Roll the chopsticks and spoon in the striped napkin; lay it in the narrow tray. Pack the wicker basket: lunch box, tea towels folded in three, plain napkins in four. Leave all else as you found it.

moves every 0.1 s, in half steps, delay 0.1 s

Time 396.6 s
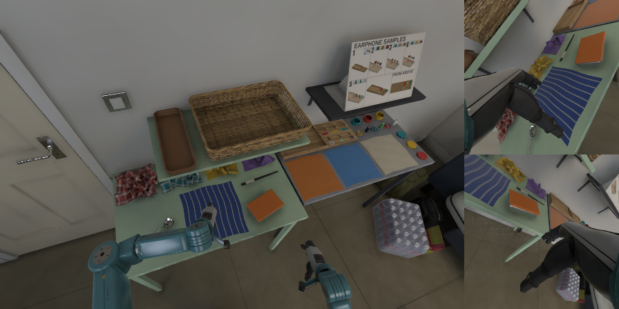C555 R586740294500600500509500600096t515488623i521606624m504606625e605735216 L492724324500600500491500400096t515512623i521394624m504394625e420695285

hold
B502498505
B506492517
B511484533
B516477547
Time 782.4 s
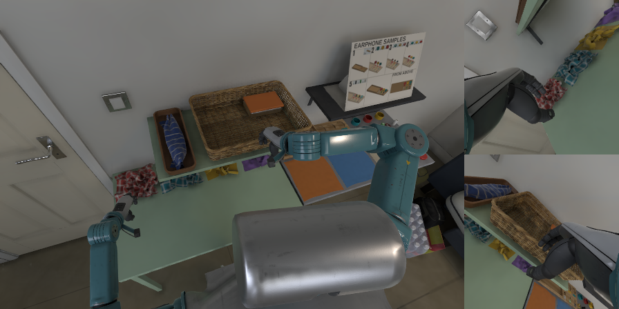C555 R538659365496599511468488594052t515512625i521580626m504579626e621619347 L414727338498598520507520402040t515480624i521426625m504426625e432698236

R453574475t500504500i500496500e443524527
R453584477498498500500t500504500i500496500m500497500e439532527
R457588479t500504500
R462582483t500505499i500495499m500497499
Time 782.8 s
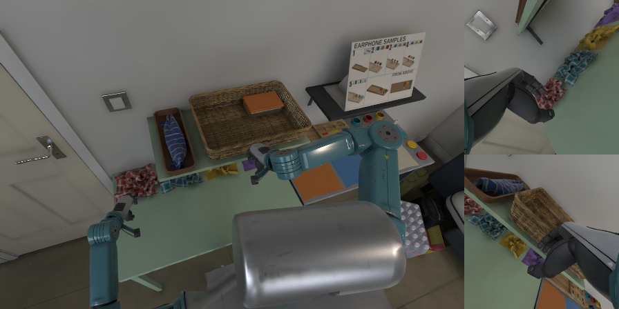C555 R529674359496600509468490594043t515517625i521575626m504575626e609624352 L414727338498598520507520402040t515480624i521426625m504426625e432698236

R470566487500500500500t500512498i500491499m500495499
R478548489t500501500i500499500m500499500
R488526494t500499500i500503500
Rt500496501
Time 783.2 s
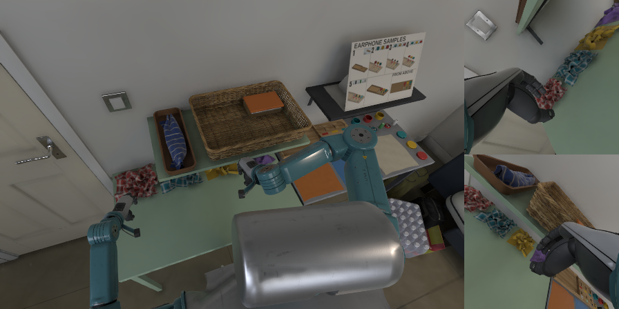C555 R522689356497600509467491594029t515525624i521568625m504570625e600632355 L414727338498598520507520402040t515480624i521426625m504426625e432698236

hold
hold
R500502500
R500506500e502518500
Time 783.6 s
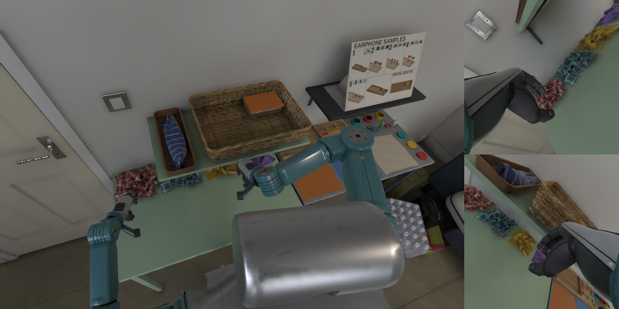C555 R521690356497600509467491594036t515521625i521572625m504572625e599633355 L414727338498598520507520402040t515480624i521426625m504426625e432698236

R500510500e504538502 L500498500e498504500
R500514500e504548502 Le496512502
R500520500e502554502 Le492518502
R500526500e500558502 Le490520502
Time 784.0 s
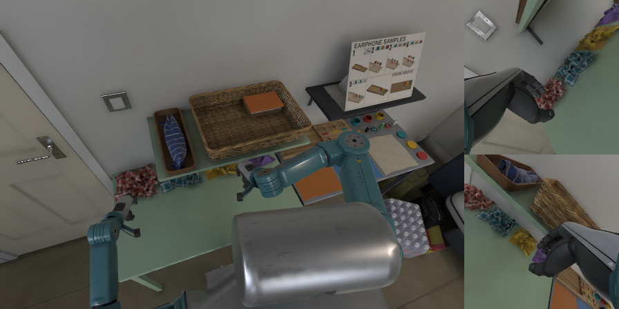C555 R521692356496600509467491594036t515521625i521572625m504572625e599640356 L414727338498598520507520402040t515480624i521426625m504426625e431699237

R500530500e500562504 L500498500e488524504
R500534502e498566504 Le488526504
R500536502e498568504 Le486528506
R500538500498500500500e496570504 Le484530506
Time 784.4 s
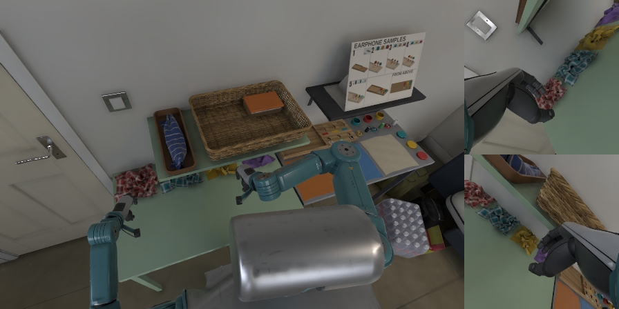C555 R521699356497600509467491594036t515521625i521572625m504572625e599653356 L414727338498598520507520402040t515480624i521426625m504426625e429704237

R500542498e494574504 Le482532508
R500544500e494576504 L500498500e482532510
R500544500e494574504 Le482532510
R500544500e492574504 Le482530510
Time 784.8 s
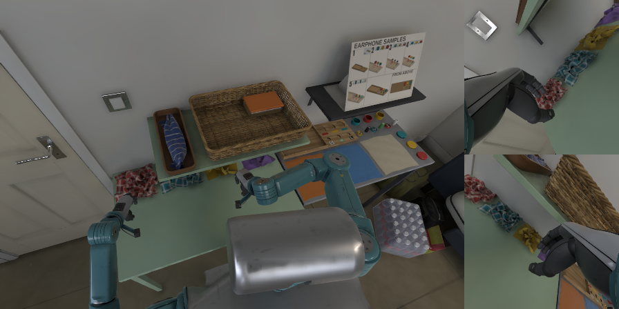C555 R522708356497600507467492594036t515521625i521572625m504572625e599668357 L414727338498598520507521402040t515480624i521426625m504426625e426711239

R500546500e490574504 Le482530510
R500544500e490574504 Le480530512
R500542500e488574504 Le480530514
R500540500e488572504 L500502500e480530514
